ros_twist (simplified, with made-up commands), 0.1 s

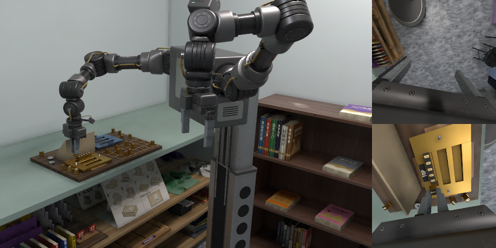R 514 -358 86, 2 -5 -100, -42 91 -5, 14. L 382 504 420, 0 0 -100, 0 100 0, 110. Base. Camera 888 1362 762, -46 -84 -30, -88 47 4

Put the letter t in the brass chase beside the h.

right_twist: {linear: {x: -0.009, y: -0.003, z: -0.049}, angular: {x: 0.00, y: 0.00, z: -0.04}}
right_gripper: {position: 0.000}
left_twist: {linear: {x: 0.000, y: 0.000, z: 0.000}, angular: {x: 0.00, y: 0.00, z: 0.00}}
left_gripper: {position: 0.110}
cmd_vel: {linear: {x: 0.000, y: 0.000}, angular: {z: 0.00}}
